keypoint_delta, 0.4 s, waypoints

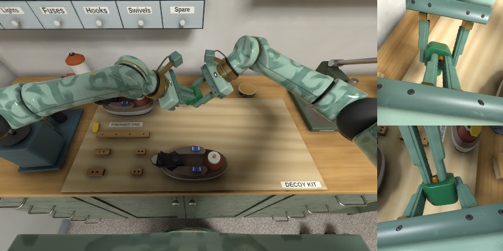R 19 379 395, -70 71 -6, -34 -25 90, 50. L 3 355 381, 64 64 43, 31 30 -90, 11. Base. Head 0 54. Camera 510, 0 81 59, 100 0 0

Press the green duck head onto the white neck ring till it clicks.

R495496497493494510501500486 L506506502495498509502504490 B500500500 E501500
